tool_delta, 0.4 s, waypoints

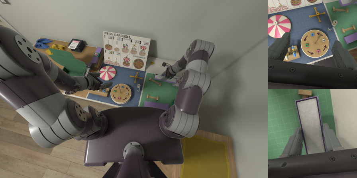R 259 812 490, -35 93 10, 25 -1 97, 46. L -182 565 324, 41 73 54, 78 3 -63, 94. Base. Camera 888, 0 91 42, 100 0 0

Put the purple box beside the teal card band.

R442436482501500499499 L500500500 B500500500
